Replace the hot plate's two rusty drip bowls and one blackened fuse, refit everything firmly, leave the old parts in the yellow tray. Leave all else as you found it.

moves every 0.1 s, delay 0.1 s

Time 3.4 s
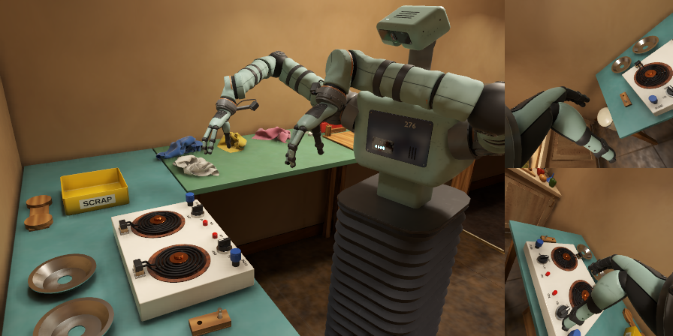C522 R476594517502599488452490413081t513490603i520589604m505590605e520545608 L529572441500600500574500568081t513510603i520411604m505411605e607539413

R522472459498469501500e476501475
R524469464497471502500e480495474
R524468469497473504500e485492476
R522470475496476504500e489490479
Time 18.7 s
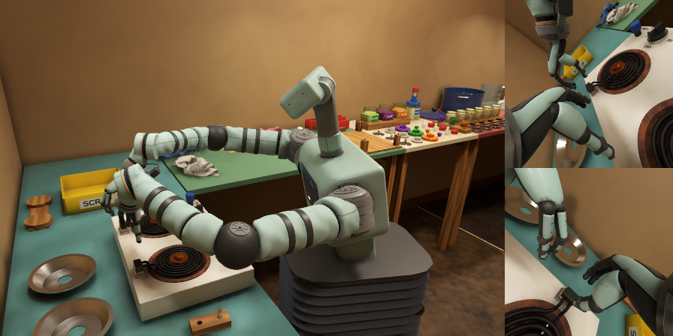C522 R405635494500600500411500454033t513517605i520562605m505562605e469601565 L422637465501600500560500420080t513507604i520415606m505414606e495607406

R501520503t500504500i500497500m500497500 L502528504
R502517502t500506500i500495500m500495500 L502522503
R502512501i500495500 L502514501500500501500
R502505500t500505500i500495500m500495500 L502510501
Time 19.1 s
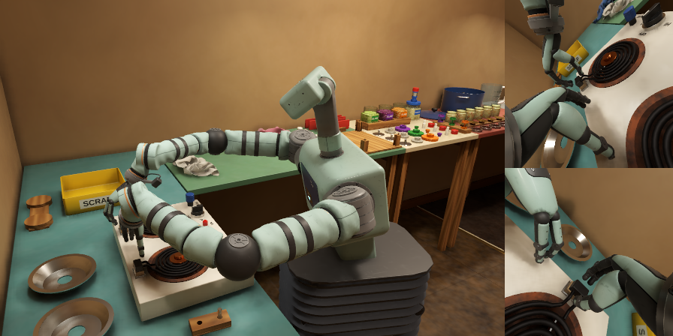C522 R405643494500600500411500455028t513520605i520560605m505560605e469605566 L422647466501600500560500420080t513507604i520415606m505414606e495612406

Rt500504500i500494500m500495500 L502508501
R501499501t500504500i500494500m500495500 L501504500
Rt500504500i500499500m500499500 L501503500
Rt500505500 Lm500501500
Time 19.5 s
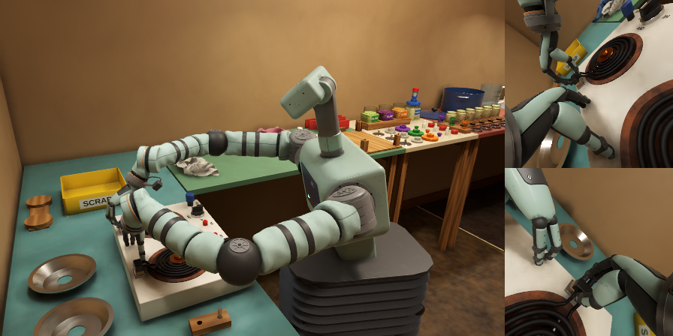C522 R405644494500600500411500455018t513524605i520555606m505555606e469605566 L422650466499600501560501420080t513507604i520415606m505414605e495614405

Rt500505500m500501500
Rt500501499i500497499m500499499
Rt502519493i499487496m500489496 Lm500501501
Rt505535480i497478491m499480490
Rt507544468i495473487m498476486 Lt500499500
Ri495474487m498477487 Lm500501501
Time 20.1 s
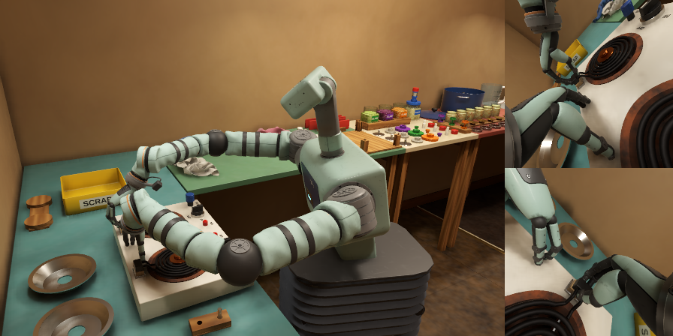C522 R405645494500600500411500455012t513529604i521553605m506553605e469606566 L422650466499600501560502420081t513507604i520415606m505414605e495614405

Rt507543469
hold
hold
Lm500502502
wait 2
Lm500502501
hold
R500499501 Lt500499500
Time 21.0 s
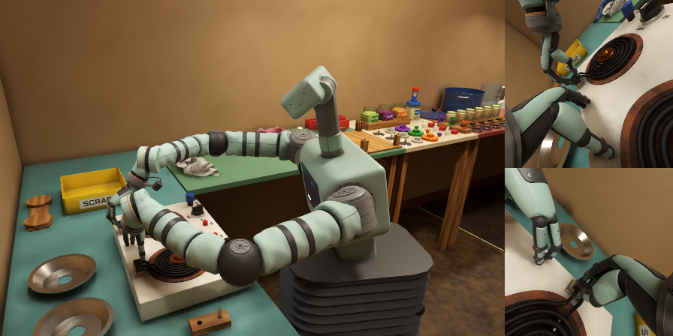C522 R405645494500600500411500454011t513529604i520553605m505553605e469606566 L422650466499600501560502420080t513507604i520415606m505414606e495614405

hold
Lt500499500m500502500
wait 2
R500494501 Lt500499500
R500489501 Lt500498500
R501484501 L501502500t501496500
R502481502 Lm500502501
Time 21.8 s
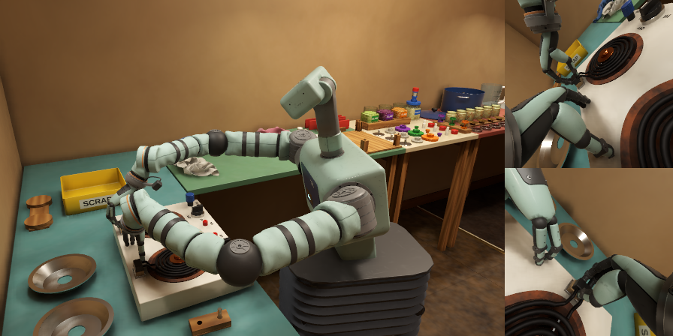C522 R405643494500600500411500454011t513529604i520553605m505553605e469604566 L422650466499600501560502420079t513506604i520415606m506414605e495614405

R502490501
hold
hold
hold
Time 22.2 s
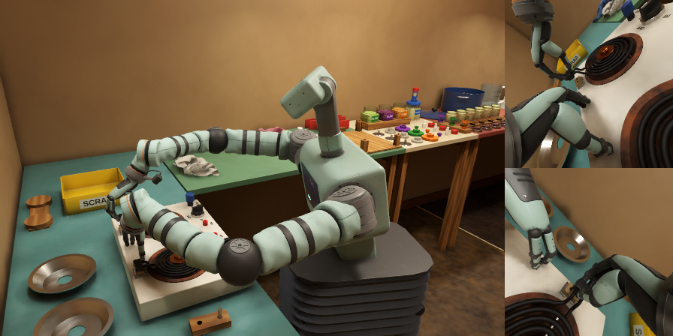C522 R405640494500600499411499455011t513528604i520553605m504552604e469603566 L422650466499600501560501420076t513503604i520415606m506414605e495614405

Lt500499500
hold
R501497501501500499500
hold
Rt507544467i496474487m500479488
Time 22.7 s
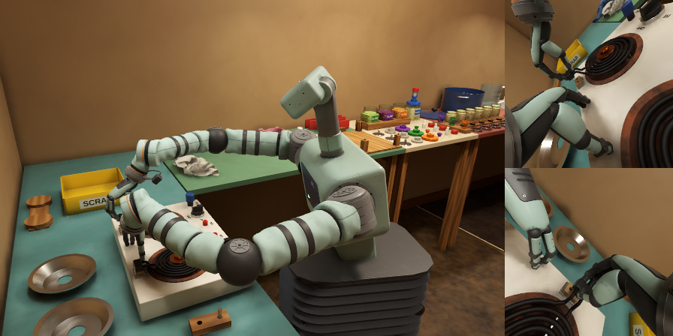C522 R405639495500600500411500455011t513528604i520552605m504552604e469603566 L422650466499600501560501420076t514503604i520415606m506414605e495614405

Lm499502502
hold
R502499500 Lt499500501
Lt499503501
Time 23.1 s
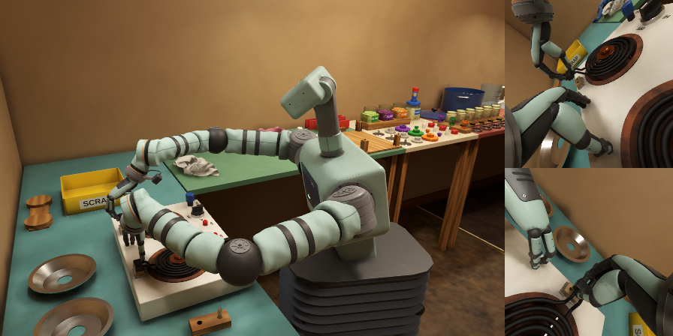C522 R406640495500600500411500454011t513528604i519553605m504552604e469603566 L422650466499600501560502420076t513503604i520415606m505415606e495614405

Lt499504501
Lt500503500
Lt500502500m500502500
Lt500502500
R501494500t505540474i497477490m501482492
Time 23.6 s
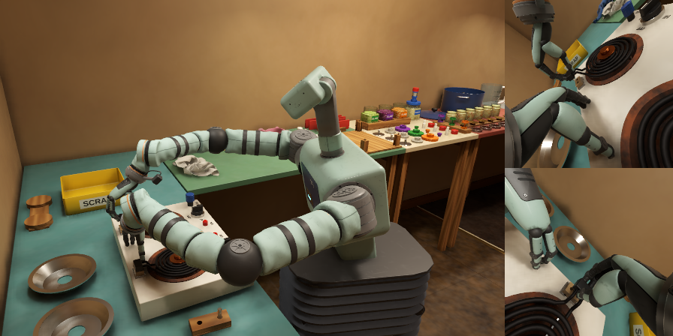C522 R406640494500600500411500454011t513528604i519553605m504552604e469603566 L422650466499600501560502420080t513507604i520415606m505415606e495614405

R501486500t503536478i498479491m501484493
R501476500t503534481i498481492m503486494 L501498500
R501466501t502532483i500482493m503488495 L501491500m500501501
R502457502t500531484i501484494m499490495 L502478504500500500500m500501500
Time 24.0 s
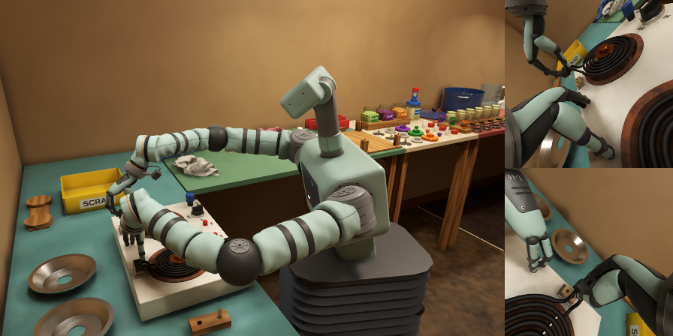C522 R405633494500600500411500455012t514527605i520552605m506552605e469599565 L422649466499600501560501420080t513508604i520415606m505416606e495613406

R503451503t501531485i496486495m498490496 L503465511502500502500m500499500
R504459514500503499500t505530486i497489496 L504466523506500505500t500496501
R505476534500506499500t507529487i498490496 L504480537511500508500t500487502i500505501m500504500
R505490547501508500500i498489496e506495537 L504493546514500510500t500496501i500501500m500500499
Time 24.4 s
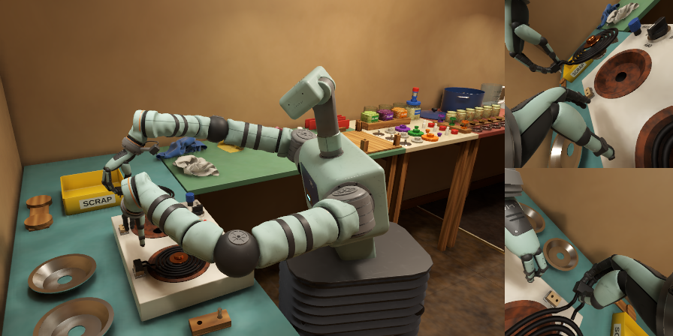C522 R406616499500600499410500457012t509527604i520550605m506553605e471591569 L423637474494600508560510420078t513506605i520415606m505415606e494611407

R504496553501508500500t506529487e507497539 L503499548514500511500t500488501i500505501m500505500
R504498553501508499500m499490496e511499540 L504500548515500511500t500505499i500499499m500499500
R505499552501509499500t506529487 L505499547515500511500
R505499552501509499500 L505501545514500511500
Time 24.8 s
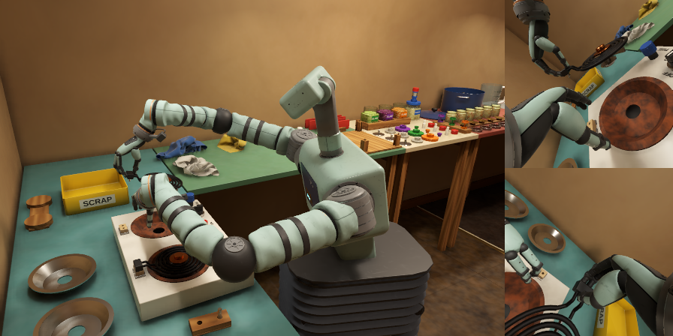C522 R407614522499600500405499469013t510526605i519550605m505552605e476589588 L423637496478593529556536425069t513500606i520418606m505418606e492620412

R505498552500509499500 L504503542514500510500
R505498550500508498500 L503507532511500508500
R505499547501507498500 L503512516
R504498538501506499500 L502511505502500502500
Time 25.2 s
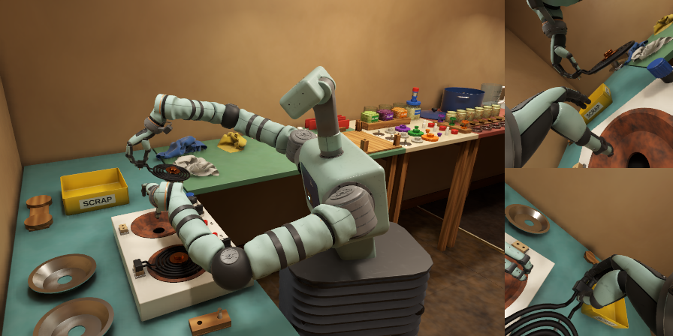C522 R409614544500600499402500481013t511526605i519550605m505552604e483590603 L424639512467584544550555433075t513505605i520417605m505417606e492630419

R503498526501505499500 L502505500
R503498514501503499500
R502498505
Rt506529487m500491497
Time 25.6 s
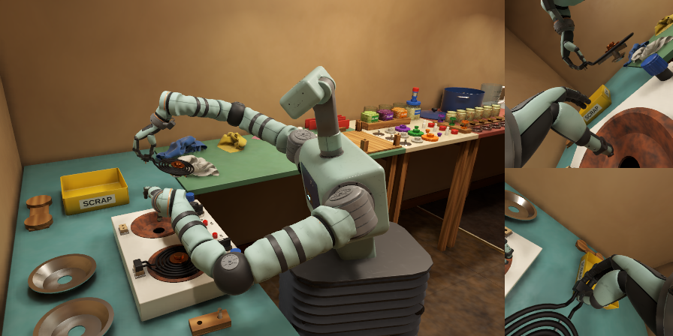C522 R410615554500600500401500487013t511526605i519550605m505552604e486590607 L424642513466583545550556434075t513505605i520417605m505417606e492632419

hold
hold
hold
hold
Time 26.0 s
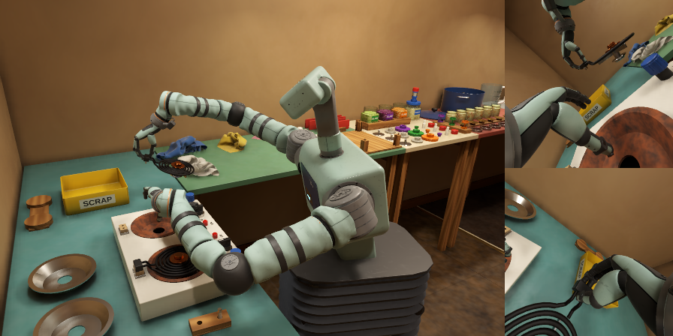C522 R410615555500600500401500487013t512526605i519551605m506552604e486590607 L424642513466583545550556434075t513505605i520417605m505417606e492632419

hold
R502497497 L502498498
hold
hold
hold
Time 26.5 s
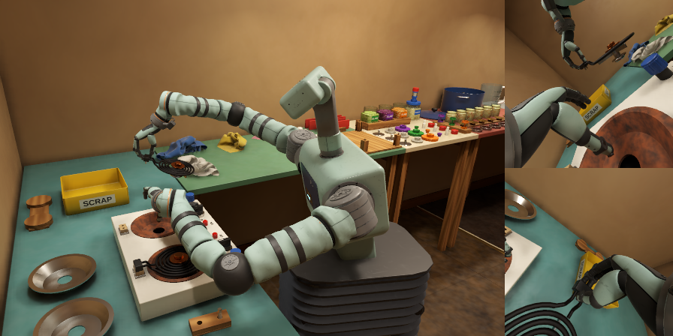C522 R410615554500600500401500487013t512526605i519551605m506552604e486590607 L424642512466583545550556434075t513505605i520417605m505417606e492632419

hold
L501505499
Rt506529486i498489496m499492497 L501512498
L500517499
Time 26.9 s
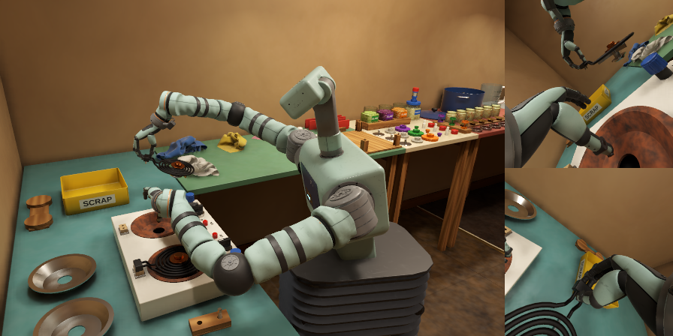C522 R410615554500600500401500487013t512526605i519551605m506552604e486590607 L424643512466583545550556434075t513505605i520417605m505417606e492632419

L499519501
L499518503
L498514505
L496505507
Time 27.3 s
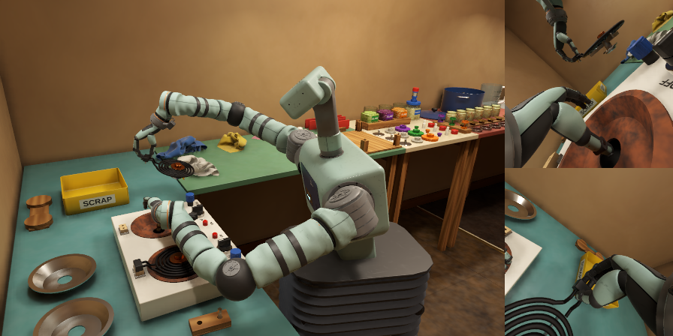C522 R410615554500600500401500487013t514526605i519552605m505552604e486590607 L422652513466583545550556434075t513505605i520417605m505417606e493637421

L495498508
L496495508
L497494507i500503500m500502500
L498498505i500506500m500504500
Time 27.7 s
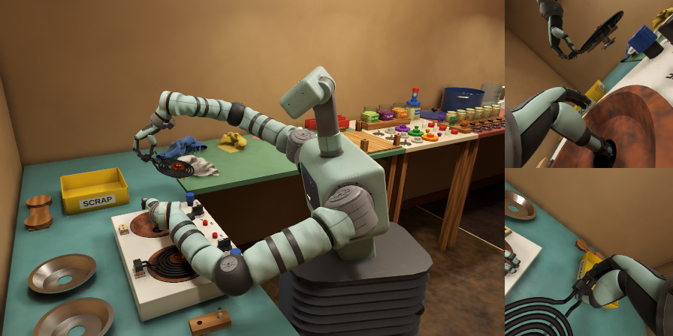C522 R410615554500600500401500487013t514526605i519552605m505552604e486590607 L420653517466583545550556434076t512506604i520417605m505417606e492636424

L500502503
Rt503529487i499488496m500493498 L501502501i500505500m500504500
Li500506500m500504500
Li500506500m500504500
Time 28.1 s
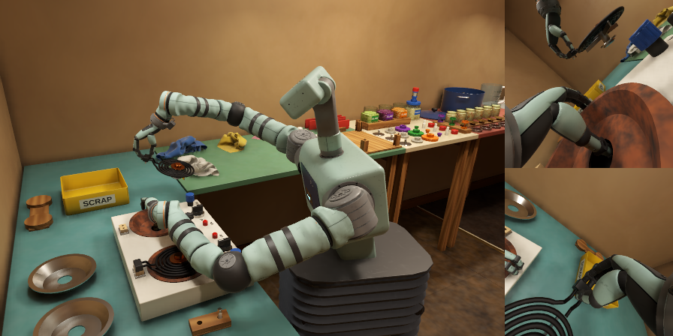C522 R410615554500600500401500487013t514526605i519552605m505552604e486590607 L419654518466583545550556434071t512506604i520423605m505421606e491636426

Li500505500m500505500
Li500499500m500505500
Li500499500m500505500
L502497500m500505500
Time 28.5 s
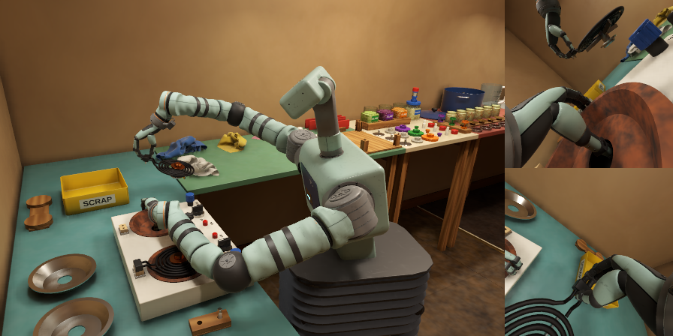C522 R410615554500600500401500487013t513526605i519552605m506552605e486590607 L419654518466583545550556434067t513506604i520426605m505427606e491636427

L501495500m500502500
Lt500492501i500504500m500502499
Lt500484502i499508500m500505498
R502497499t503529486 Lt500479502i499510500m500508498
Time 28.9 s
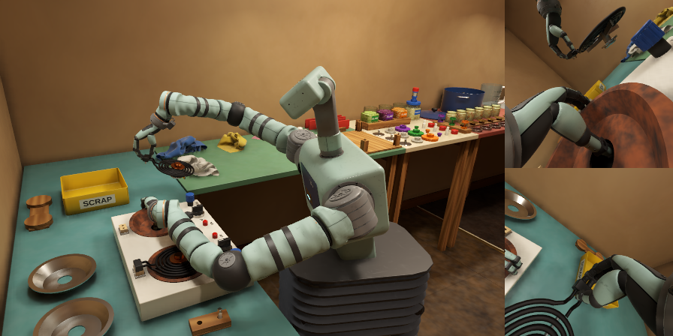C522 R410615554500600500401500487013t513526605i519552605m506552605e486590607 L418653518466583545550556434064t513505605i520427605m505430605e491636427

Li499510500
Lt501483500i499513499m500508499
hold
Lm500506499
